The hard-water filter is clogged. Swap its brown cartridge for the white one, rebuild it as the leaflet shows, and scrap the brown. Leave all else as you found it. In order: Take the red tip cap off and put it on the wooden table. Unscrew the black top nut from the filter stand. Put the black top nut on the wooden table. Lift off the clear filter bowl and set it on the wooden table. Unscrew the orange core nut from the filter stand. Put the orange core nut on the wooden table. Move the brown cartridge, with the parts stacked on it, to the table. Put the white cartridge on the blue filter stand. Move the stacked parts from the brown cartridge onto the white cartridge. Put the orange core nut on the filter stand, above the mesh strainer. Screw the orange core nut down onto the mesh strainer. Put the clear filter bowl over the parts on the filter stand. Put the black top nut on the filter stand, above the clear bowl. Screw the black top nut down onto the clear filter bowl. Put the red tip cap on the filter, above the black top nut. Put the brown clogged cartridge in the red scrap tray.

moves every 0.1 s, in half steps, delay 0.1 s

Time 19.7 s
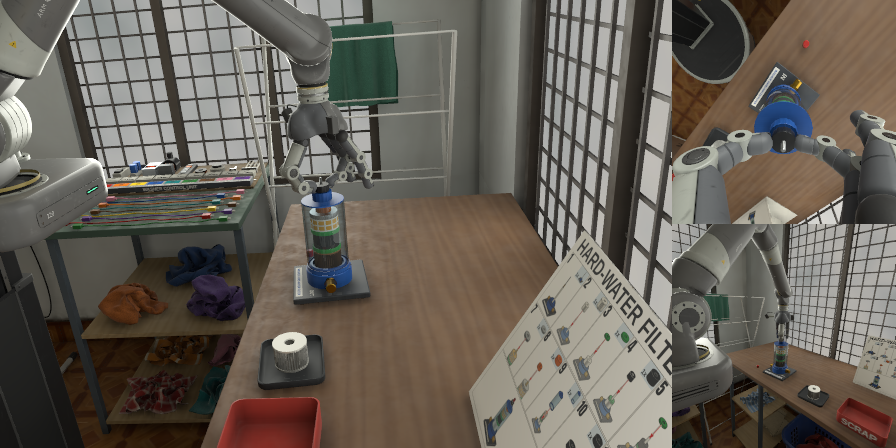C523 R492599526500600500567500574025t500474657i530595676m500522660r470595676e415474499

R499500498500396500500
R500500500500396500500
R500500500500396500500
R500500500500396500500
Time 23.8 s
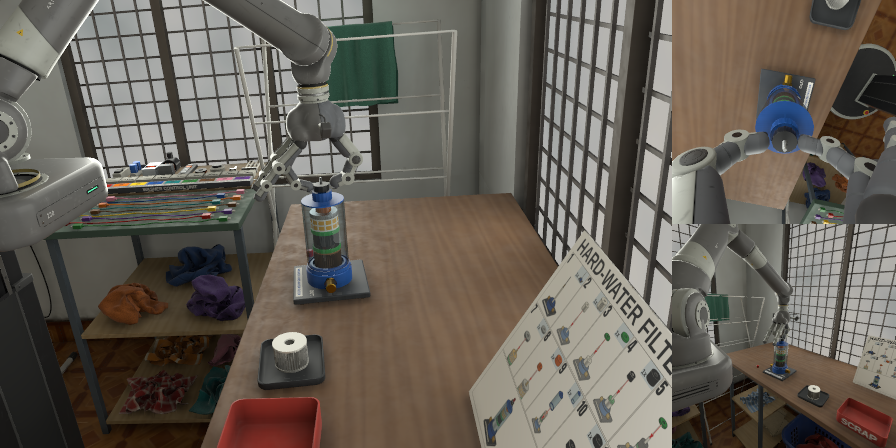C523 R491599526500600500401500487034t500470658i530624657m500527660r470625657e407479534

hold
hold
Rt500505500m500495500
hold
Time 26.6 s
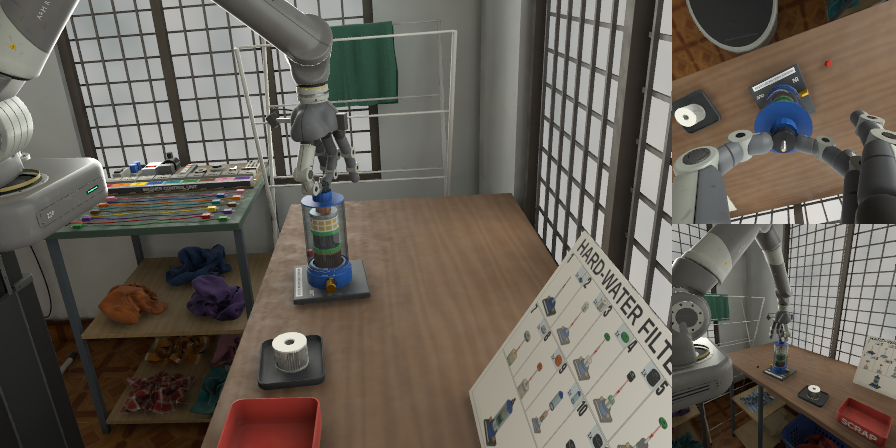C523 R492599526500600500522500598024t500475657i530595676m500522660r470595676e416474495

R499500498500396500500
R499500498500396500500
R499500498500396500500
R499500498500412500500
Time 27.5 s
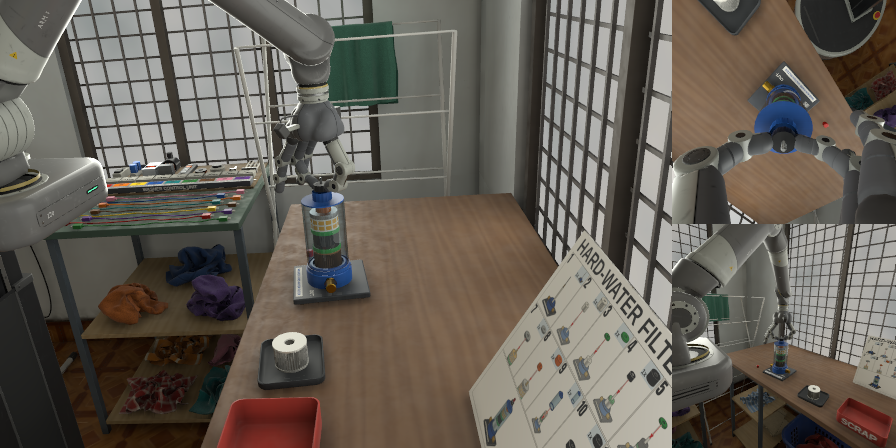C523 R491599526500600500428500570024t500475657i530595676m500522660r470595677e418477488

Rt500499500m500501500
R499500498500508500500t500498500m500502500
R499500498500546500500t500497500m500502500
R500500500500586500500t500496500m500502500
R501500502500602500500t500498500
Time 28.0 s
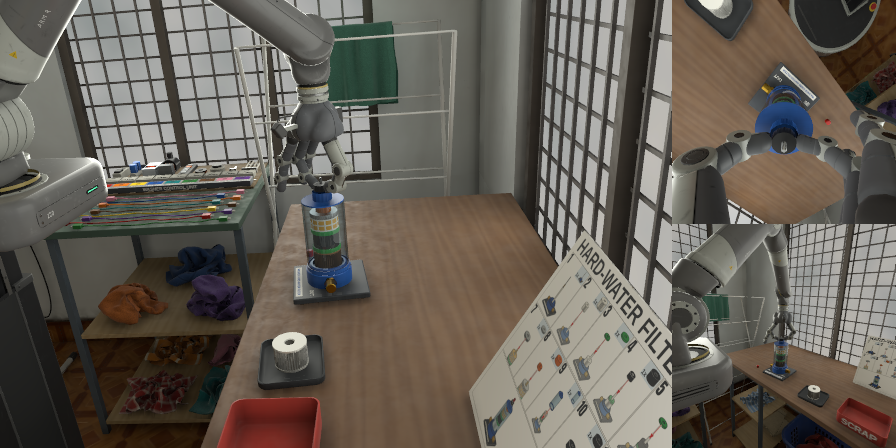C523 R491599526500600500448500585030t500472657i530595676m500525660r470595677e417476490

R501500502500604500500
R500500500500604500500i500502499m500501499r500502499
R500498500500604500500i500515492r500516491
R500498500500604500500i500517491m500501500r500519489
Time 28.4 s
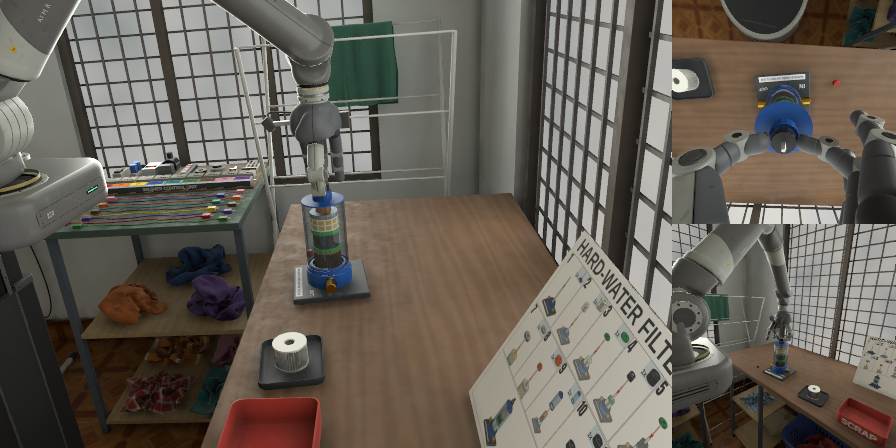C523 R492599526500600500527500596033t500471657i530596675m500526660r470596676e416474496

R500500500500604500500i500516490r500519488
R499500498500604500500i500515489r500515489
R499500498500602500500i500512491r500511492
R500500500500604500500t500500501i500509493r500507494
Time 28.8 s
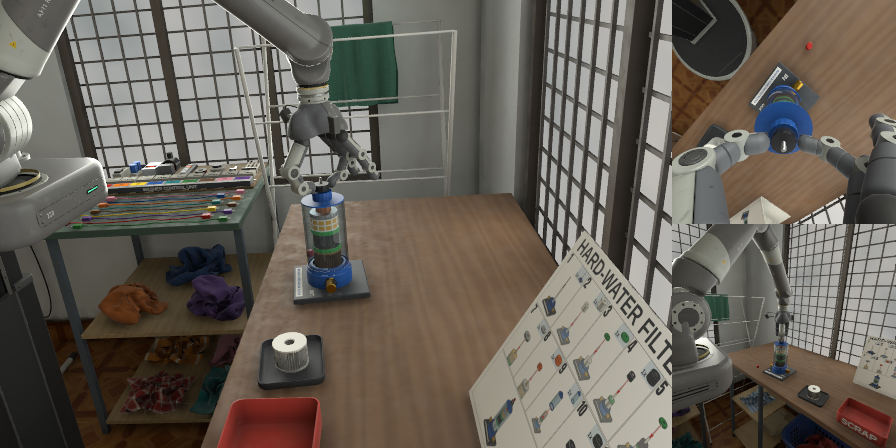C523 R492599526500600500588500547033t500470657i530618662m500527660r470619661e414474502

R500500500500604500500
R500500500500604500500
R498500501500604500500e490502537
R500500500500606500500
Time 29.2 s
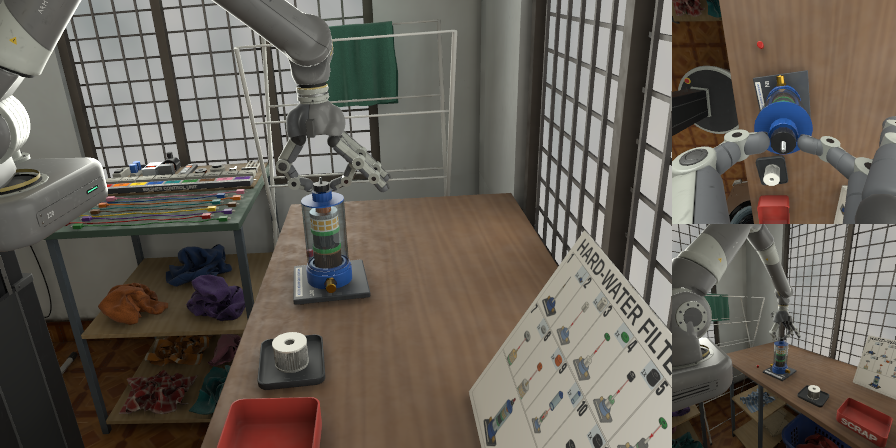C523 R492599526500600500595500467034t500470658i530624658m500527660r470624657e412474510

R500498500500608500500
R500498500500610500500
R500500500498608501500
R500502500498608501500
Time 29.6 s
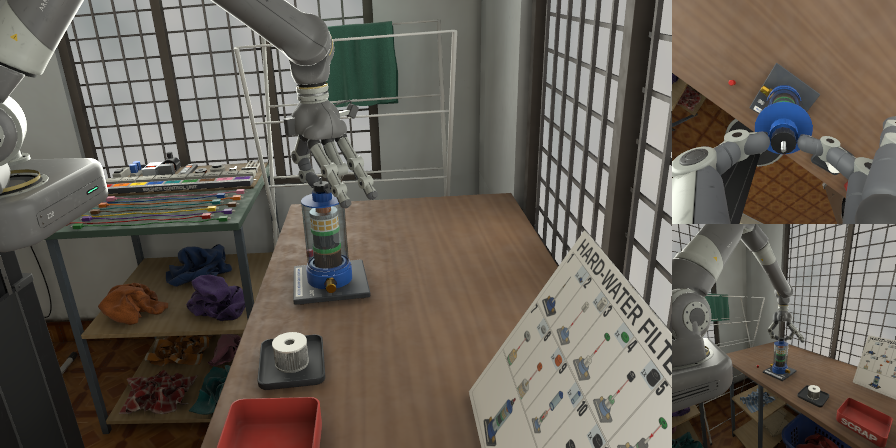C523 R491599526500600500538500407033t500470658i530624657m500527660r470624657e410474517

R500502500500608500500
R499500498500608500500
R500498500499608498500
R501500502499608498500
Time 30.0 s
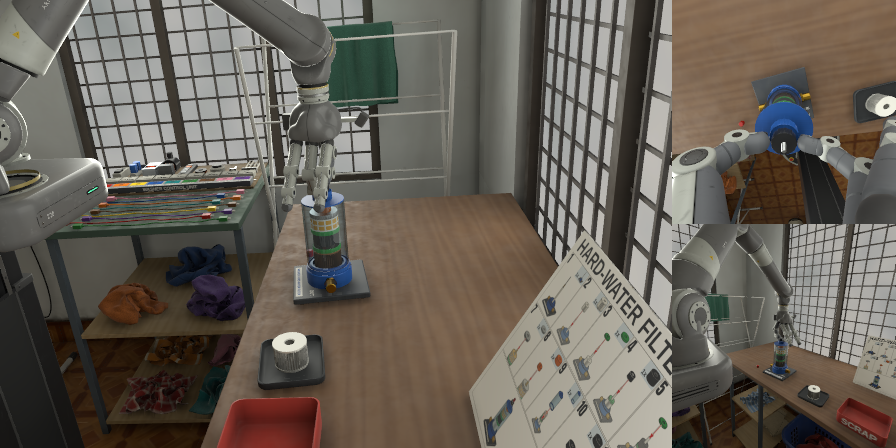C523 R492599526500600500455500411033t500470658i530624657m500527660r470624657e409476525

R498502501500610500500
R499500498500612500500
R500500500498594501500
R501500502500550500500
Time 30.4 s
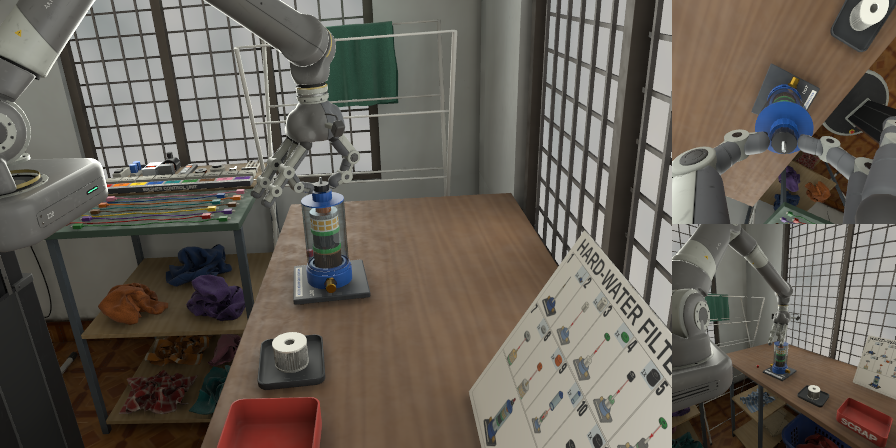C523 R491599526500600500403500475033t500470658i530624657m500527660r470624657e407479534

hold
hold
R499498498
hold
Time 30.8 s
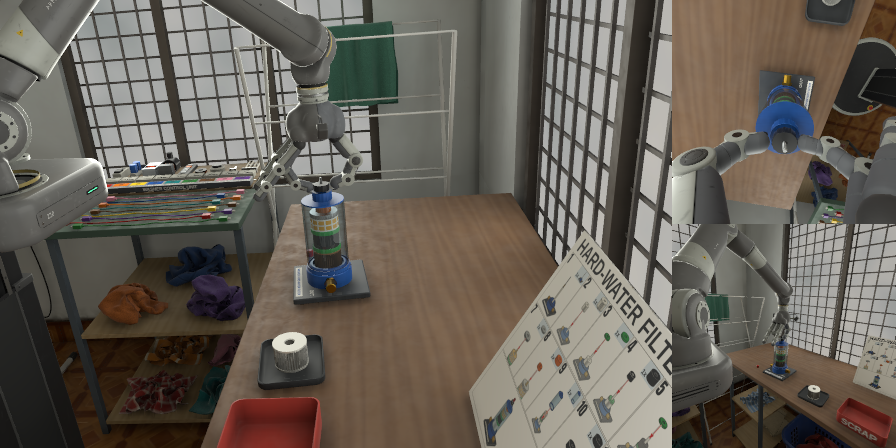C523 R492599526500600500401500488033t500470658i530624657m500527660r470624657e407480534

Rt500503500m500497500
Rt500505500m500495500
Rt500505500m500495500
Rt500504500m500500499
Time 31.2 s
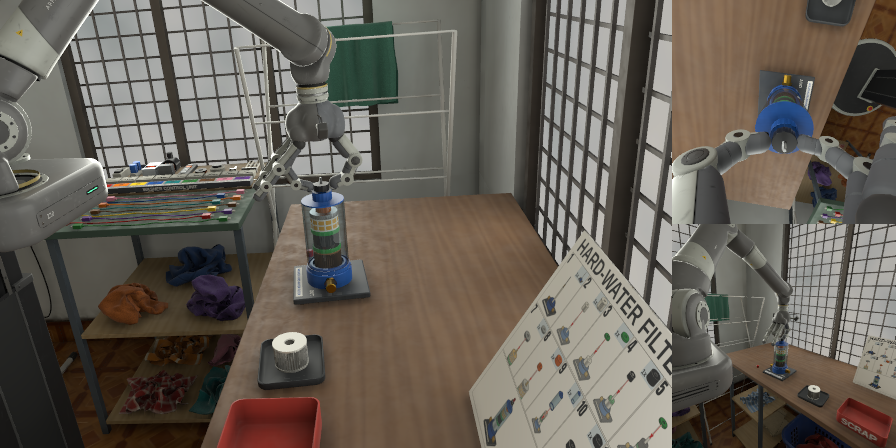C523 R491599526500600500401500487028t500473658i530624657m500525660r470624657e407479534

R500500500500496500500t500500499i500499500m500496498r500499501
R500500500500460500500t500503497i500495504m500490495r500494505
R499500498500414500500t500506496i500493506m500485494r500493506
R500500500500392500500i500492506r500492506
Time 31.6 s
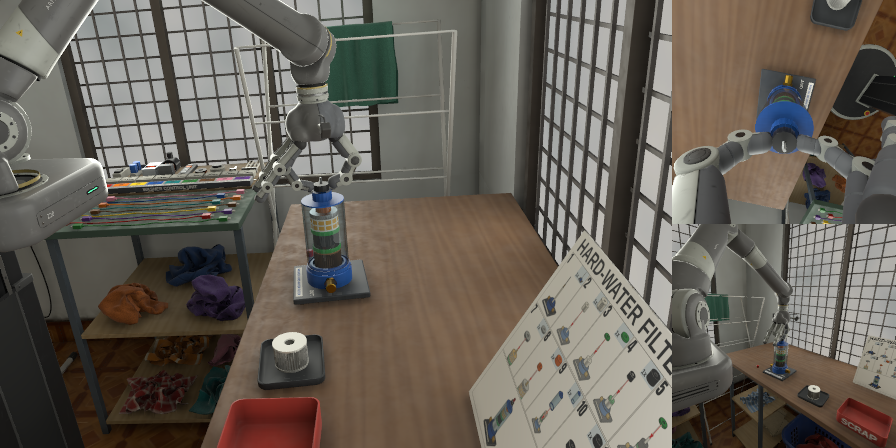C523 R491599526500600500406500465026t500474657i530621660m500523660r470621660e407478531

R502498499500390500500t500508497i500492506r500492506
R502498499500390500500i500492506r500492506
R503498501500390500500i500492505r500492505
R500498500500392500500i500492505m500487494r500492505
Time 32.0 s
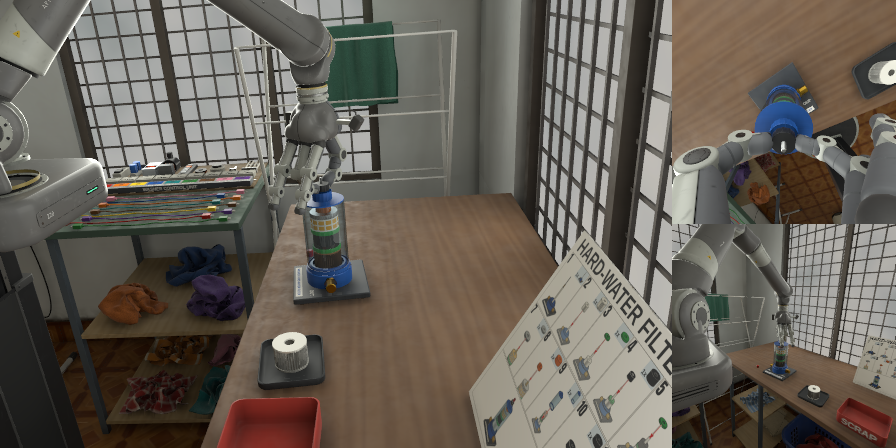C523 R491599526500600500466500406025t500475657i530611667m500523660r470611667e409475522

R500498500500392500500i500492505r500492505
R500500500500390500500i500492505r500492505
R500500500500390500500i500491504r500492504
R500498500501392502500
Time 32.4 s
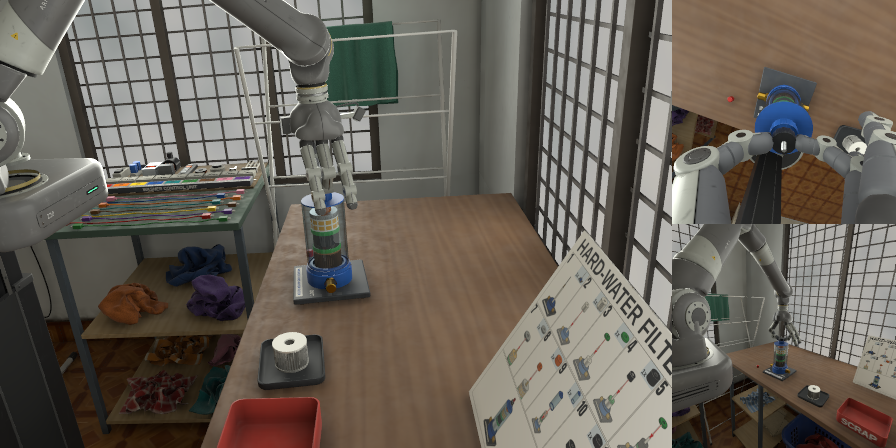C523 R491599526501600500548499412025t500475657i530601673m500523660r470602673e411474514

R500498500501392502500i500496502r500495502
R500498500500392500500
R500498500500394500500
R500500500500396500500
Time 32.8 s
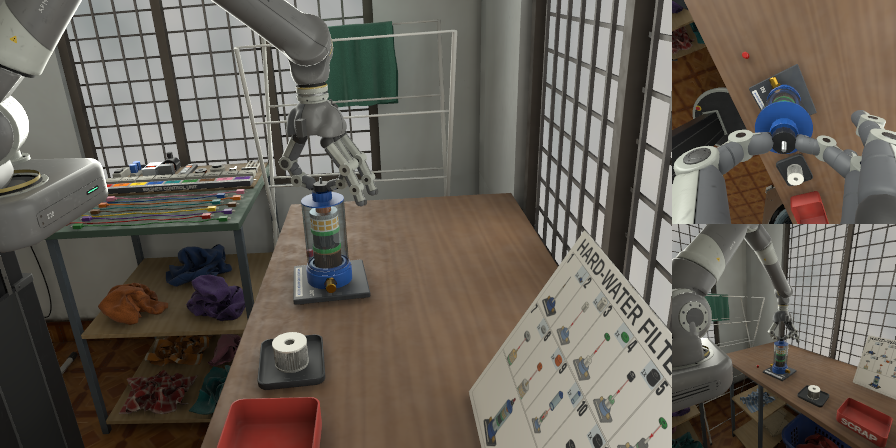C523 R491599526500600500598500478025t500475658i530596676m500523660r470596676e412473507

R500500500500396500500
R500498500500396500500
R500498500501396502500
R500498500500396500500
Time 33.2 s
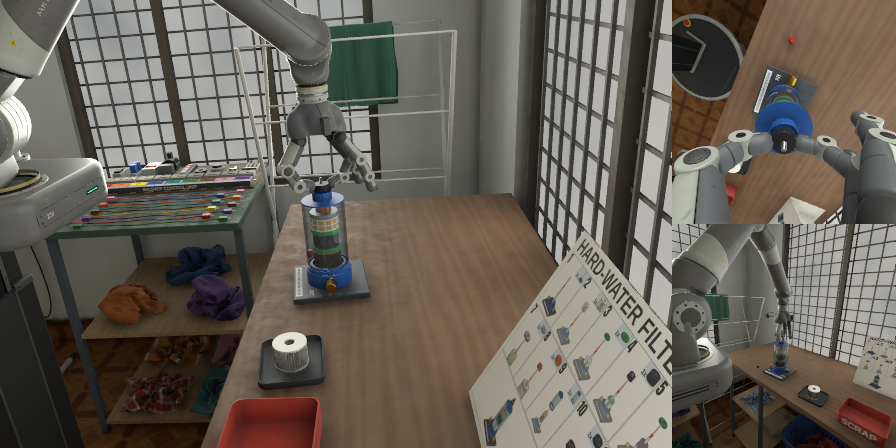C523 R491599526500600500583500556025t500475658i530596676m500523660r470596676e414474501

R500500500500396500500
R500498500500396500500
R500498500500396500500
R500498500500396500500
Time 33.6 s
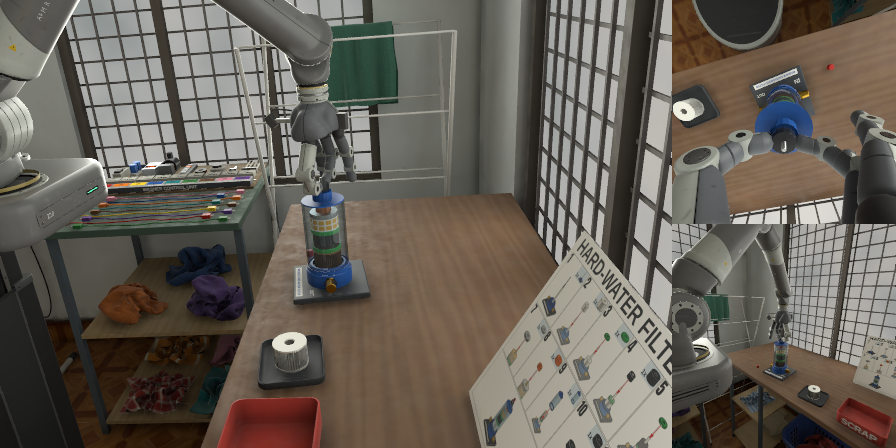C523 R492599526500600500516500599025t500475658i530596676m500523660r470596676e416475494

R500498500500396500500
R500498500500396500500
R500498500500408500500
R500498500500446500500
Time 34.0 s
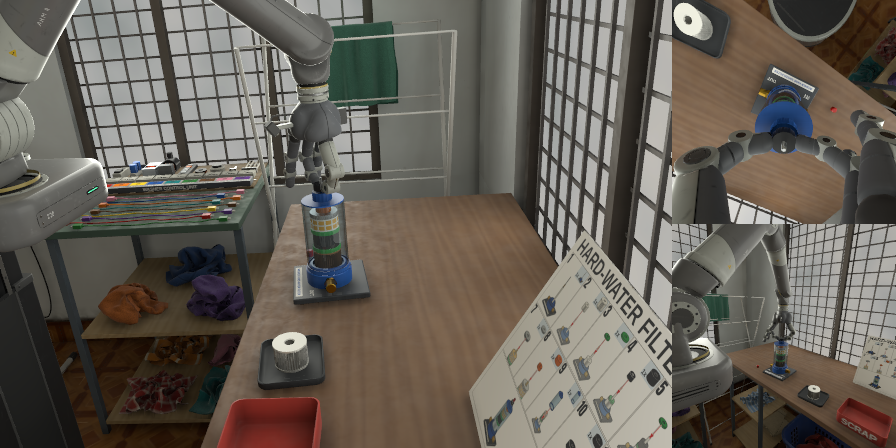C523 R491599526500600500440500580025t500475658i530596676m500523660r470596676e417476488

hold
hold
hold
hold
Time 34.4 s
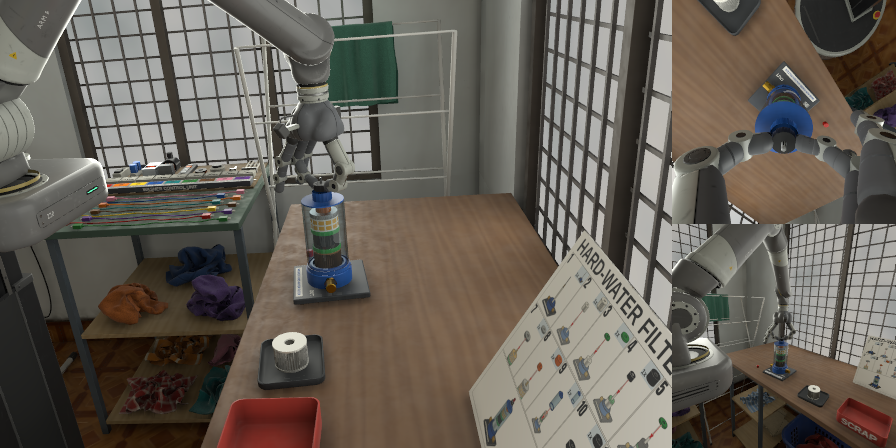C523 R491599526500600500429500570025t500475658i530596676m500523660r470596676e418476488

R500498500500500500500
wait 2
Rt500505497i500499500m500490496
Rt500501499i500499500m500497499
Rt500499500i500501500m500501500
R500498500500508500500t500498500i500501500m500502500
R500498500500546500500t500497500m500503500
R500498500500584500500
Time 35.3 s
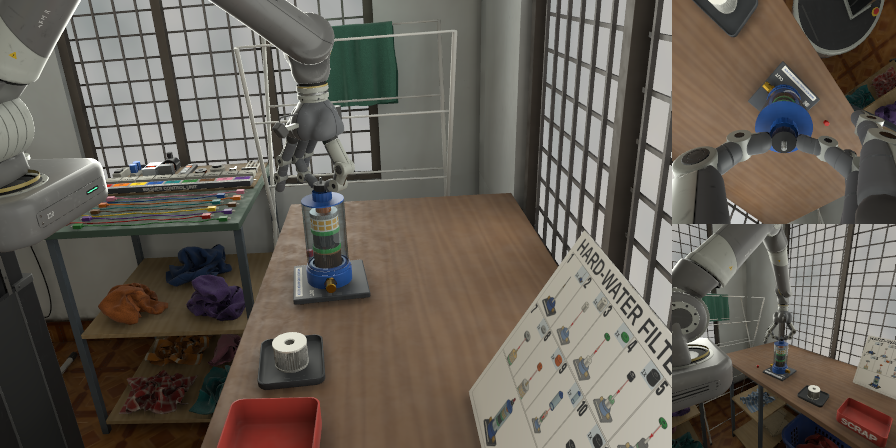C523 R492599526500600500440500580030t500472658i530596676m500525660r470596676e417476489

R500500500500600500500i500502499r500502499
R499502498500604500500i500515492r500515492
R499500498500606500500i500517490r500519489
R500498500500604500500i500518488r500518488
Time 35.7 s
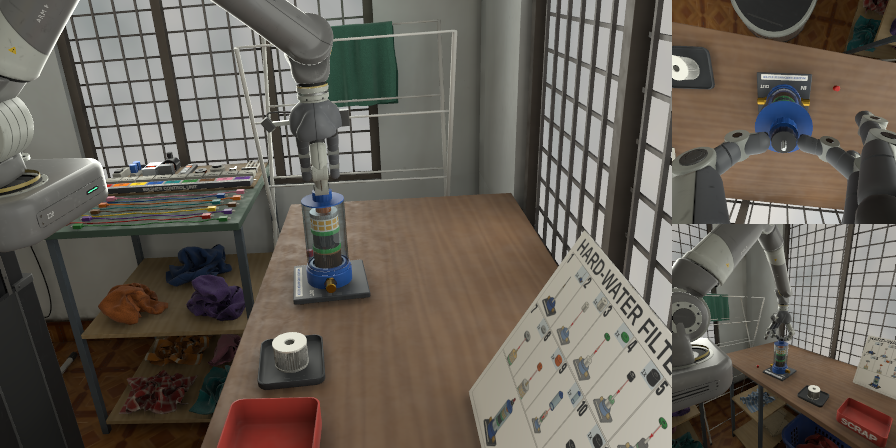C523 R492599526500600500517500599033t500471658i530608670m500527660r470608669e415474495

R500500500500604500500i500512491r500514490
R500500500500604500500i500511492r500510493
R499500498500604500500i500507494r500506495
R499500498500604500500i500505496r500503497
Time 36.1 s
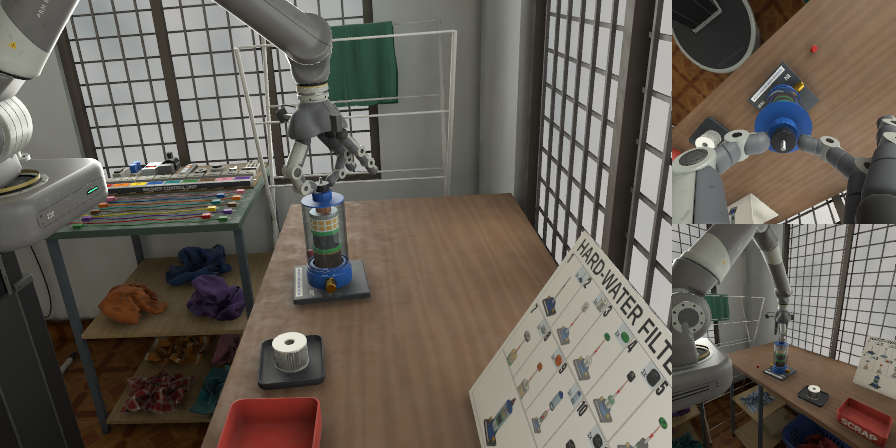C523 R492599526500600500583500555033t500471658i530622659m500527660r470623659e414474501

R500500500500602500500
R500498500500602500500
R500498500500604500500
R500500500500606500500
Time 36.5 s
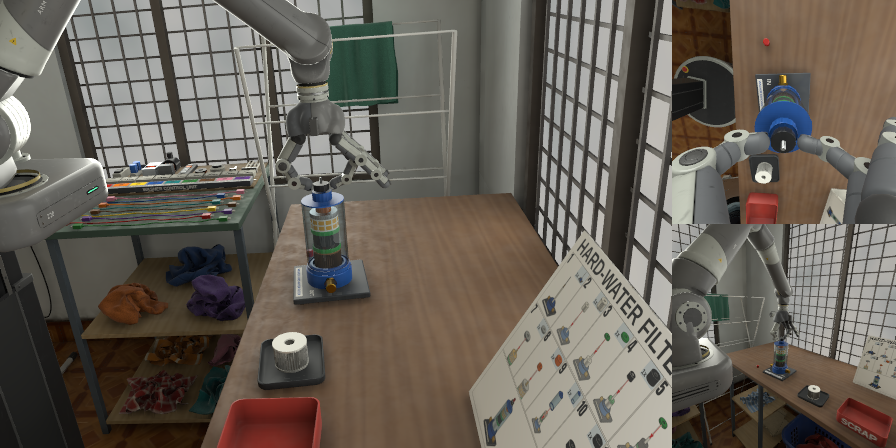C523 R492599526500600500597500478033t500471658i530625657m500527660r470624657e412473508

R500500500500608500500
R500500500500608500500
R498500501500608500500
R498500501500608500500
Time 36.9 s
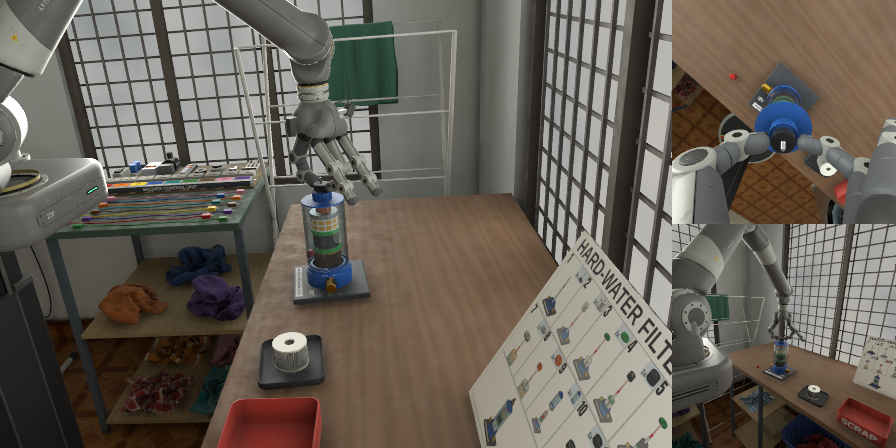C523 R492599526500600500547500412033t500471658i530625657m500527660r470624657e411474514

R500500500500608500500
R500500500500608500500
R500500500500608500500
R500500500500610500500
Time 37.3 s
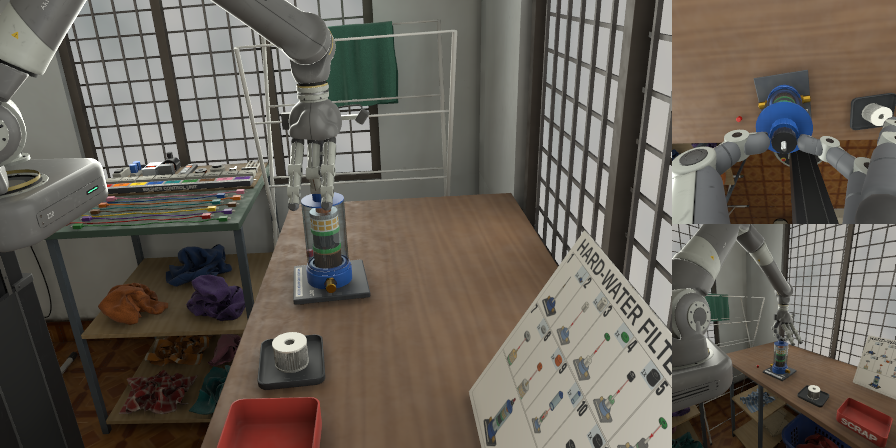C523 R492599526500600500465500406033t500471658i530625657m500527660r470624657e409475522

R500500500498608501500
R499502498498608501500e491516549
R500500500499612498500
R500500500499596498500
